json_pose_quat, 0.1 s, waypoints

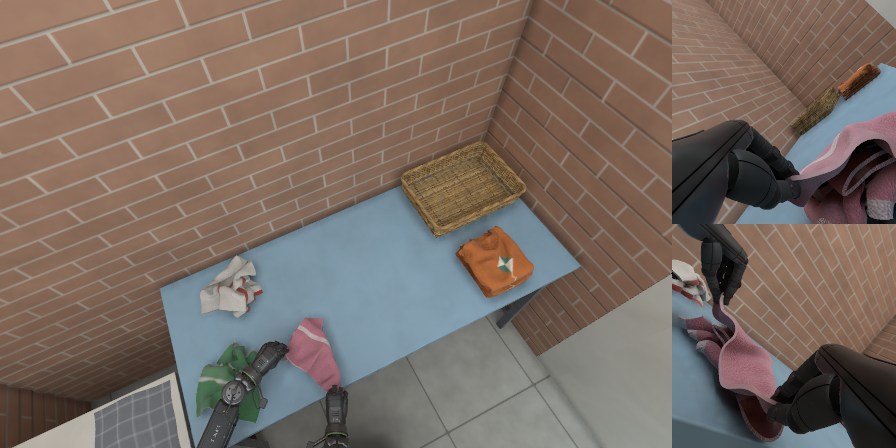R 376 77 49, 61 -1 -79, 79 -3 61, 0, tips 13 32 105, 17 41 105, 5 42 107, -10 39 102, -23 40 92. L 500 223 83, 48 -42 -77, -58 51 -63, 0, tips 13 -32 105, 19 -42 105, 5 -41 107, -10 -38 102, -23 -40 92. Base. Camera 190 -17 1328, 53 4 -85, -5 -100 -7
{"right": {"position": [0.376, 0.077, 0.049], "rotation": [0.228, 0.681, 0.658, 0.225], "gripper": 0.000, "thumb": [0.013, 0.032, 0.105], "index": [0.017, 0.041, 0.105], "middle": [0.005, 0.042, 0.107], "ring": [-0.010, 0.039, 0.102], "little": [-0.023, 0.040, 0.092]}, "left": {"position": [0.500, 0.223, 0.083], "rotation": [0.140, -0.390, 0.857, -0.306], "gripper": 0.000, "thumb": [0.013, -0.032, 0.105], "index": [0.019, -0.042, 0.105], "middle": [0.005, -0.041, 0.107], "ring": [-0.010, -0.038, 0.102], "little": [-0.023, -0.040, 0.092]}, "base": [0.000, 0.000, 0.000]}

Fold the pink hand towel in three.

{"right": {"position": [0.379, 0.075, 0.060], "rotation": [0.229, 0.681, 0.658, 0.224], "thumb": [0.017, 0.062, 0.090], "index": [0.016, 0.026, 0.098], "middle": [0.004, 0.030, 0.100]}, "left": {"position": [0.499, 0.223, 0.094], "rotation": [0.140, -0.387, 0.858, -0.306], "thumb": [0.016, -0.062, 0.091], "index": [0.016, -0.026, 0.098], "middle": [0.004, -0.030, 0.101], "little": [-0.024, -0.040, 0.092]}}
